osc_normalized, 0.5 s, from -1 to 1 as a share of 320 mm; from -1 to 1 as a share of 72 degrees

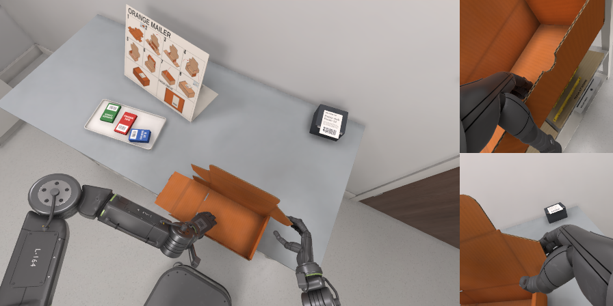R 547 -145 171, 23 86 -46, 97 -26 0, 41, tips 13 13 105, 18 66 106, 3 66 105, -10 66 102, -23 68 92. L 431 69 22, -17 7 -98, -92 34 18, 81, tips 13 10 103, 18 -89 104, 3 -78 106, -11 -90 102, -24 -88 86. Base. Camera 419 -19 851, 35 16 -92, 47 -88 2

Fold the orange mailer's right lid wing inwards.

[-0.003, 0.002, 0.001, 0.000, 0.000, 0.000, 0.02, 0.000, 0.000, 0.000, -0.003, -0.004, 0.000, 0.000, 0.000, 0.000, 0.000, 0.000, 0.000, 0.000, 0.000, 0.000, 0.000, 0.000, 0.000, 0.000, 0.000, 0.000, -0.99, 0.000, 0.000, 0.000, 0.000, 0.000, 0.000, 0.001, -0.042, -0.017, 0.000, 0.000, 0.000, 0.000, 0.000, 0.000, 0.000, 0.000, 0.000]
